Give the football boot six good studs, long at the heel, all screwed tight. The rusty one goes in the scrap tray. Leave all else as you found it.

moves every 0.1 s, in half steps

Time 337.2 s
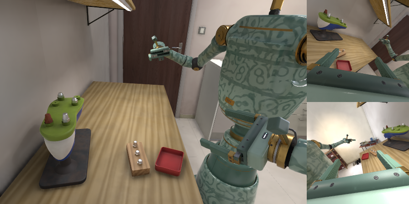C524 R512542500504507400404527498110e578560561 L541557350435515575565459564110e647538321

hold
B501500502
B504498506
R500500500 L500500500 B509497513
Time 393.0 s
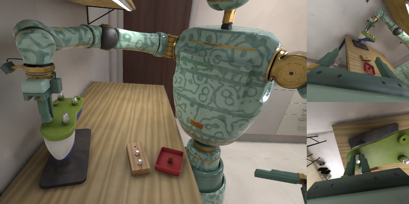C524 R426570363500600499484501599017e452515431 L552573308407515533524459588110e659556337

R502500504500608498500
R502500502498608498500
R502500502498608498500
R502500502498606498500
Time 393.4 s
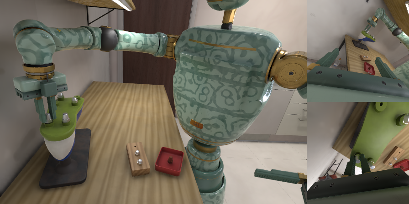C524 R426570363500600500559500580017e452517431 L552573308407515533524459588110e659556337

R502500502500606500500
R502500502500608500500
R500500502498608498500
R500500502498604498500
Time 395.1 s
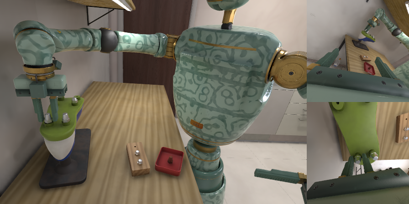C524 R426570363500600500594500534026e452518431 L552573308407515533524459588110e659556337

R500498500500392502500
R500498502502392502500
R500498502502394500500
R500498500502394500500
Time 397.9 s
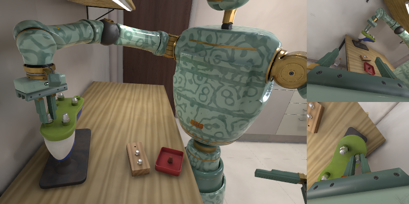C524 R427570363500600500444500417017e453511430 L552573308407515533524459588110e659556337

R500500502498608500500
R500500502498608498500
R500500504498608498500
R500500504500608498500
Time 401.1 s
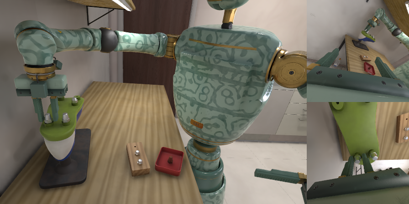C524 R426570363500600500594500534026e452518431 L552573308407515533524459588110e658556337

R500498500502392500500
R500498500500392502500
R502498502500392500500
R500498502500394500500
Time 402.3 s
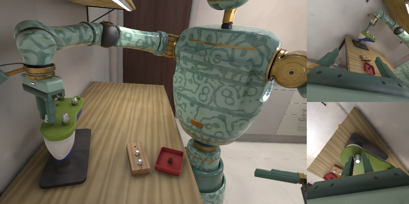C524 R427570363500600500408499540026e453513430 L552573308407515533524459588110e658556337

R500500502500392500500
R498498502502394500500
R500498500502394500500
R502498500500394500500
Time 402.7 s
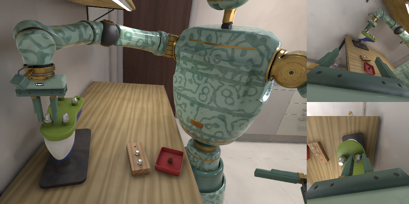C524 R426570363500600500407500463026e453512430 L552573308407515533524459588110e658556337

R502500502500392500500
R500498502500394502500
R500498500502394502500
R500498500502396500500
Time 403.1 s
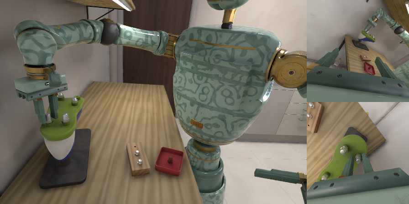C524 R427570363500600499453499412026e453511430 L552573308407515533524459588110e658556337

R502498500502410500500
R500500502500434500494
R500500502500484500500
R500500500500536500494
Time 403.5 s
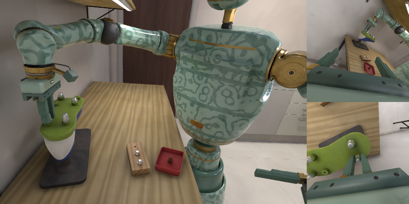C524 R427570363500600500505500400020e454510430 L552573308407515533524459588110e658556337

R500500500500576500494e500508502
R500500502498598500500
R500500502498606500494
R500500502498608500500
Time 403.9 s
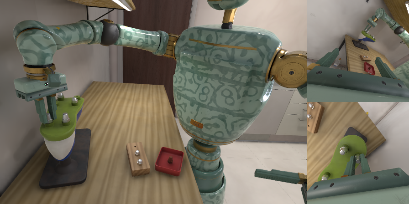C524 R427570363500600500444500417017e453511430 L552573308407515533524459588110e658556337

R500500502498608498500
R500500502498608498500
R500500504498608500500
R500500504498608500500
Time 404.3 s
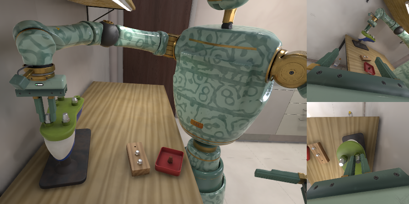C524 R426570363500600500404500473017e453512430 L552573308407515533524459588110e658556337

R502500504498606498500
R502500504500606498500
R502500504500608498500
R502500504500608498500
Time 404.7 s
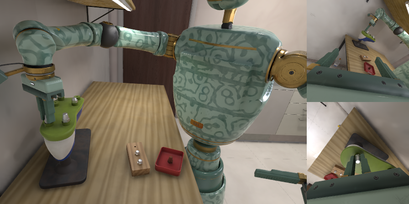C524 R426570363500600500419500558017e453513430 L552573308407515533524459588110e658556337

R502500504500606498500
R502500504498606498500
R502500504498608498500e496514504
R502500504498608498500
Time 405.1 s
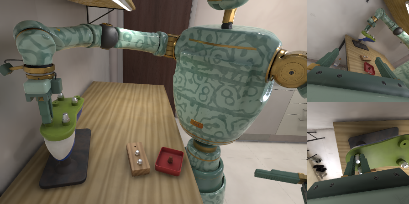C524 R426570363500600500474500597017e453515431 L552573308407515533524459588110e658556337

R502500504498608498500
R502500502498608498500
R502500502500608498500
R502500502500608498500
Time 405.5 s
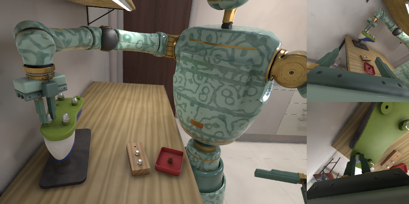C524 R426570363500600500559500580017e452517430 L552573308407515533524459588110e658556337

R502500502498608498500
R502500502498606498500
R502500502498606500500
R500500502498604500500
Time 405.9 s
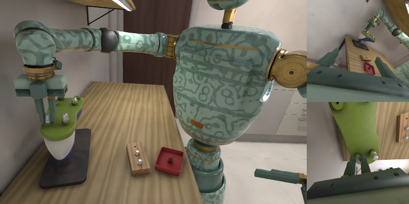C524 R426570363500600500599500514017e452519431 L552573308407515533524459588110e658556337

R500500502498590498500
R500500502500570498500
R500500502500540500500
hold
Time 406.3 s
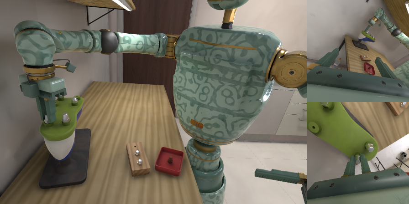C524 R426570363500600500593500463017e452520430 L552573308407515533524459588110e658556337

hold
hold
R500500502500474500510
R500500502500446500509
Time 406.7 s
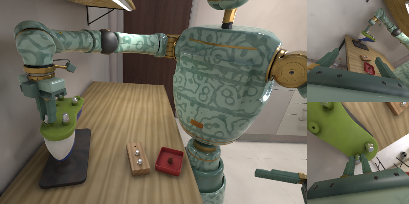C524 R426570363500600500594500465020e452520431 L552573308407515533524459588110e658556337

R500500500500420500500
R500498500500400500500
R502498500500390502500
R502498500502388502500
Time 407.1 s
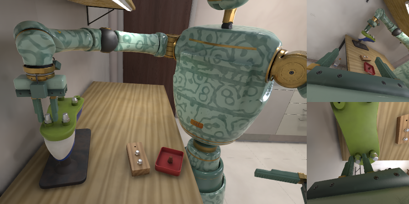C524 R426570363500600500596500527026e452518431 L552573308407515533524459588110e658556337

R500498500502390502500
R500498500500390500500
R500500502500390500500
R500498502502390500500
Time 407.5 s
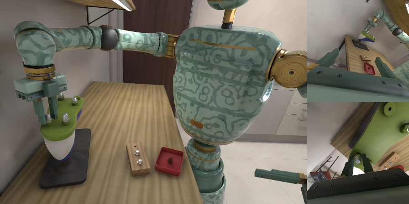C524 R426570363500600500537500593026e452516431 L552573308407515533524459588110e658556337

R502498500502388502500
R502498500500388502500
R500500502500388500500
R500498502502390500500
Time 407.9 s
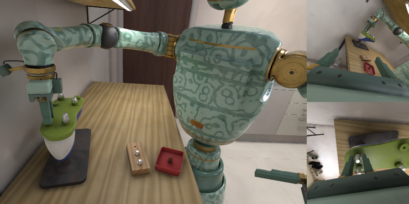C524 R427570363500600500466500594026e453514431 L552573308407515533524459588110e658556337

R500498500500390502500
R502498500500388500500
R500500502502390500500
R500500500502388500500
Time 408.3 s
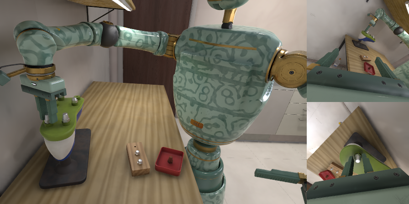C524 R427570363500600500404500530026e453513430 L552573308407515533524459588110e658556337

R500498500500388500500
R500498500500392502500
R500498502500408502500
R502498502500432500494
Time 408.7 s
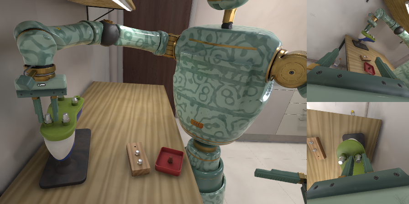C524 R427570363500600500411499454026e453512430 L552573308407515533524459588110e658556337

R500498500500482500500
R500500500500532500494
R502500502500568500500e498510502
R502500502500588498494
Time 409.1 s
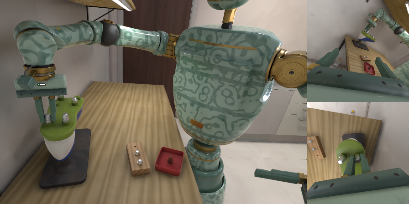C524 R426570363499600500406499466017e453512430 L552573308407515533524459588110e658556337

R502500502498596498500
R502500502498598500500
R502500502500596498500
R502500502500594498500
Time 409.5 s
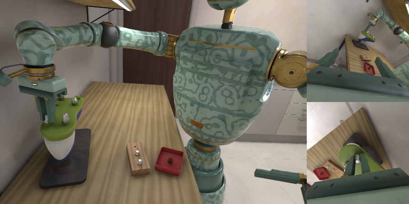C524 R426570363500600500407500536017e453513430 L552573308407515533524459588110e658556337

R502500502498584500500
R502500502498572500500
R502500502498556498500
R502500502500540498500
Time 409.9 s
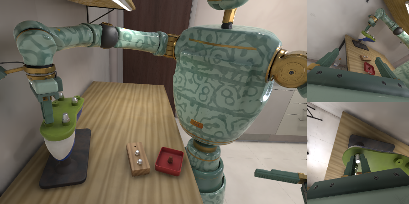C524 R426570363499600500435500576017e453514431 L552573308407515533524459588110e658556337

R502500502500522500500
hold
hold
R502500502500508498500
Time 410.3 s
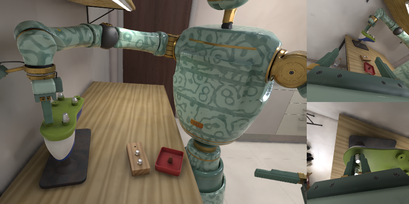C524 R426570363499600500445500583017e453514431 L552573308407515533524459588110e658556337

R502502502500514498500
R502502502500518500500
R502502502500520500500
R500502502500516498500
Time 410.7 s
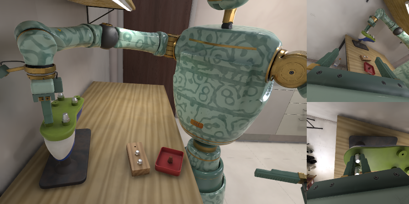C524 R427570363499600499453500588018e452515431 L552573308407515533524459588110e658556337

R500502502500512498500
R500502502500510500500
hold
hold
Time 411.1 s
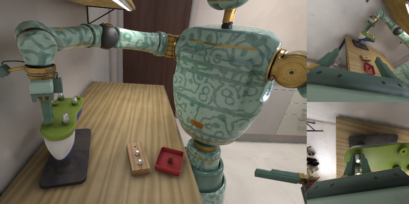C524 R427570363499600500457500590018e452515431 L552573308407515533524459588110e658556337

R500502502500502498510
R500502502500502498508
hold
R500500500500502500500
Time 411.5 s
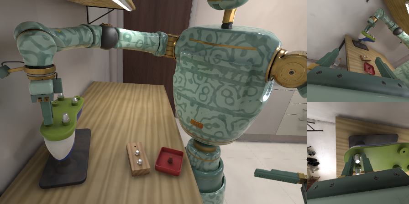C524 R427571363500600500457500590026e452515431 L552573308407515533524459588110e658556337

R500498500
R500494502
R500488502
R504474502
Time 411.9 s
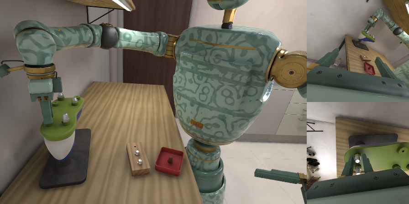C524 R426570363500600500458500591026e452514431 L552573308407515533524459588110e658556337

R508464502500502502508
R518466505496504504500
R528476509490506506500
R541486512483510513500
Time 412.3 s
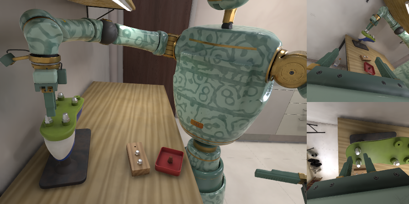C524 R430563364497600497460502592034e450511436 L552573308407515533524459588110e658556337

R551494514473512519500
R557496516467514519500
R561496515465514520500
R563496513469512513500
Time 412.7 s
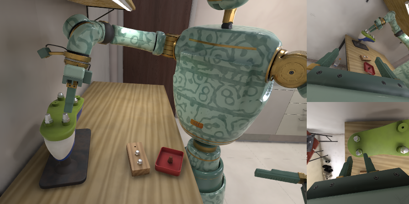C524 R442562367481595476469517593034e444513452 L552573308407515533524459588110e658556337

R565500515474512507500
R565510519482512499500
R565524519490512494500
R565546521494512490500
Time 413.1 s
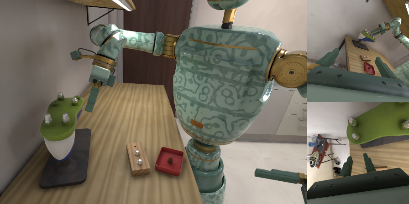C524 R455564371476590464477530592034e443517458 L552573308407515533524459588110e658556337

R565562521496510490500
R565572521497510488500
R567580523501512486500
R567584525511512481500
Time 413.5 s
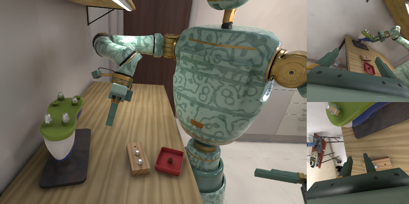C524 R469579376481591465487534593034e443527457 L552573308407515533524459588110e658556337

R567584527519512479500
R569582529529512477500
R567580531535512478500
R559568527533512483500
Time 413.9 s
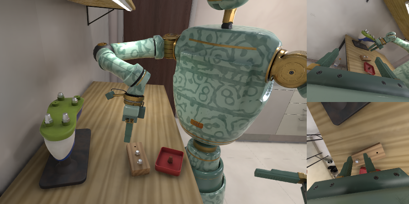C524 R484597382493599485500515599034e446536449 L552573308407515533524459588110e658556337

R547554522527510487500
R529534515518506491500
R514516509510502496500
R506504504
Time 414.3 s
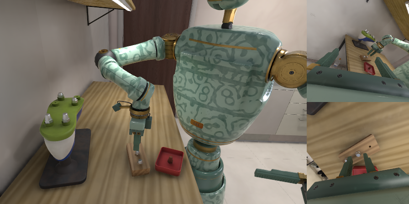C524 R491605385500600500506500600034e449541443 L552573308407515533524459588110e658556337

hold
R500500500
hold
hold
R500500500500502500500
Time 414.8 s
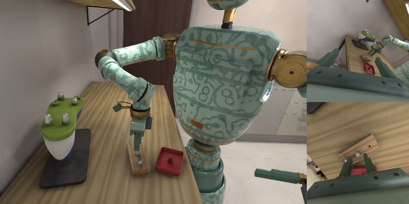C524 R491606385500600500506500600034e449541443 L552573308407515533524459588110e658556337

R500504500
R500510500
R500516500500502498500
R502524500
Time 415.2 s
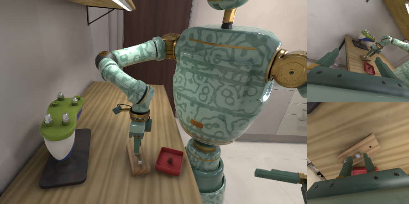C524 R491608385500600500507500600034e449543443 L552573308407515533524459588110e658556337

R500528500
R500526502
R500520502500500500494
R500512502
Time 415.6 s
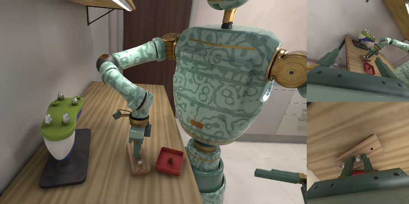C524 R491614385501600500508500600028e450546443 L552573308407515533524459588110e658556337

R500506500500500500494
hold
R502500500500500500494
hold
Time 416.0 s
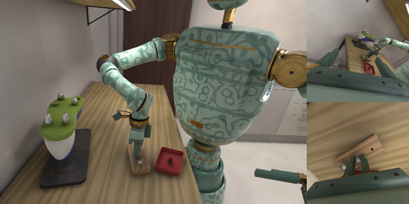C524 R491614385501600500508500600017e450546443 L552573308407515533524459588110e658556337

R500498502500500500494
hold
R500494500
R500488500
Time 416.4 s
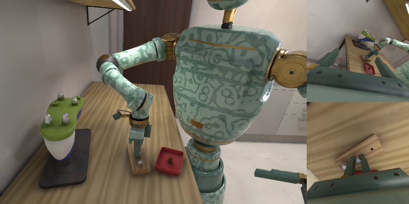C524 R491614385501600500508500600017e450546443 L552573308407515533524459588110e658556337

R496470500498502500500
R486452503496504502500
R466434503490508504500
R446420502482512509500
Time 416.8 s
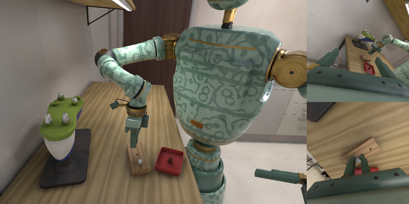C524 R486602385498600494512506599017e447541446 L552573308407515533524459588110e658556337

R424414503471518515500
R410414504461522520500
R404412504461524522500
R404410506469524519500
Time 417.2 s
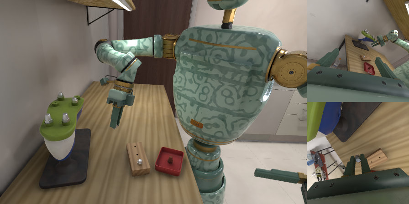C524 R467584386482594470525534591017e443532463 L552573308407515533524459588110e658556337

R406412508481524513500
R408416512492524506500
R409422514498524502500
R409432514500522500500
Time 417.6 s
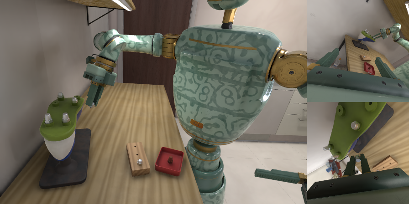C524 R447566388473591469538540583017e442525474 L552573308407515533524459588110e658556337

R409452514502522498500e501472516
R411474516506524492500e500478506
R415490518515524481500
R419500520523522471500
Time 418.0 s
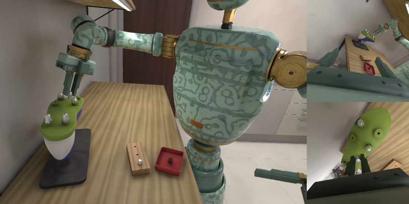C524 R428561391478596480556529578017e442520474 L552573308407515533524459588110e659556337

R427504519527520467500
R439504519527518467500
R457502514521514475500
R474502507513508483500
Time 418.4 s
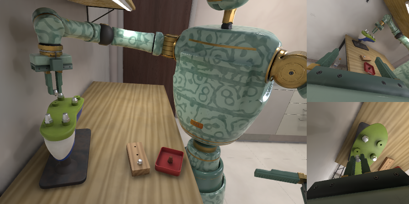C524 R416562395499600498568502573017e442516464 L552573308407515533524459588110e659556337

R490504504506504494500
hold
R500500502
R500500500500500500500
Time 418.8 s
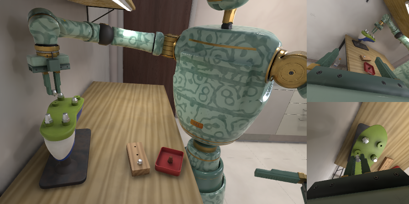C524 R415563395500600500569500573017e443516461 L552573308407515533524459588110e659556337

R500500500
hold
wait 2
R500504500
R500512500
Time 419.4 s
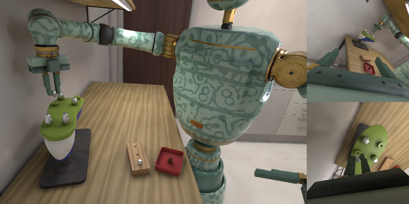C524 R415563395500600500569500573017e443516461 L552573308407515533524459588110e659556337

R502518502
R502520502
R500518502
R500516500
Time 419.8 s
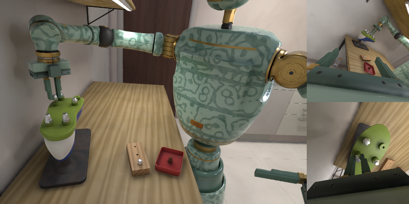C524 R415568395500600500569500573017e442518462 L552573308407515533524459588110e659556337

R500512500
R500508500
R500506502
R500504502
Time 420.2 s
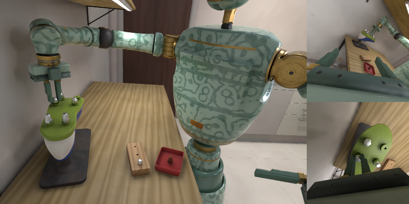C524 R415570395500600500569500573017e442519462 L552573308407515533524459588110e659556337

R502502502
hold
hold
R502502502502520500500
R502500502500544500500
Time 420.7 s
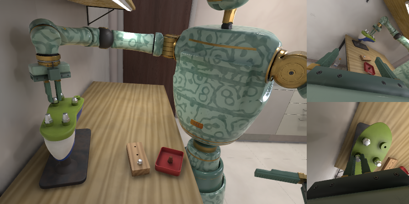C524 R415570395500600500573500569017e442520462 L552573308407515533524459588110e658556337

R502500502500566500500
R502502502500580498500
R502502502500588498500
R502502500500588500500
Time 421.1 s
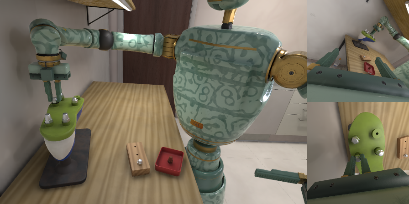C524 R415570395500600500599500512017e442521461 L552573308407515533524459588110e659556337

R500502500500576500500
R500502500498556500510
R500500500500514500509
R500500500500470500500
